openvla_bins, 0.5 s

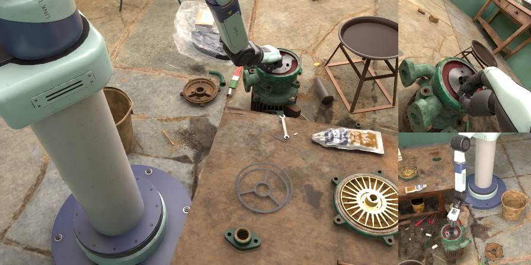R 234 -217 1303, 22 52 83, 73 -65 22, 0, tips 16 49 121, 25 57 126, 7 56 126, -10 40 66, -22 39 60. Camera 1187, -6 -64 -77

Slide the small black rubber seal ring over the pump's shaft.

127 128 128 128 128 128 93 128 122 128 128 128 128 128 128 128 128 128 128 128 128 128
